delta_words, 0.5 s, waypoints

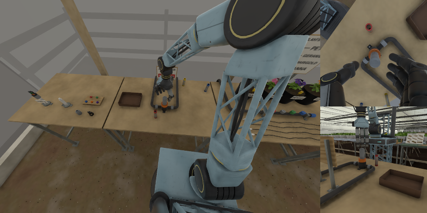R 37 624 561, 0 100 0, -60 0 80, 80, tips 0 -53 176, 30 50 178, 0 50 178, -30 50 178. Camera 816, 0 81 59, 100 0 0

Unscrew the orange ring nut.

R right 3 down 21 away 7 cw 53 open 2t500499500i500502500m500502500r500502500
